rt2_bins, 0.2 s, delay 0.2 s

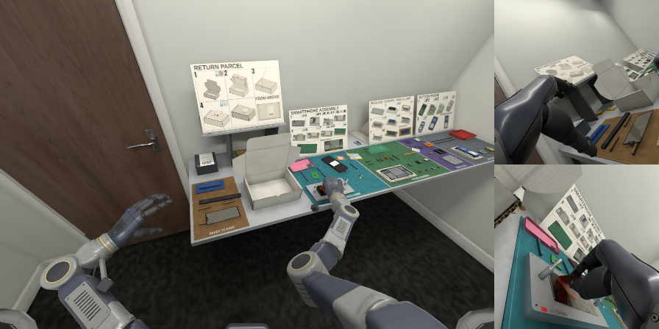R 687 -394 42, 66 -22 -72, 75 6 66, 0, tips 16 41 123, 17 51 125, 6 45 63, -10 43 56, -22 41 51. L 429 282 175, 64 -51 -57, -45 35 -82, 96, tips 15 12 123, 21 -106 124, 4 -106 125, -13 -107 122, -28 -104 102. Base. Head 0 40. Camera 118 1 664, 76 0 -65, 0 -100 0

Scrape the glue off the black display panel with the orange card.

0 116 123 128 128 128 128 254 128 128 128 128 128 128 128 128 128 128 128 128 128 128 128 128 128 128 128 128 128 0 128 128 128 128 128 128 128 128 128 128 128 128 128 128 128 128 128 128 128 128
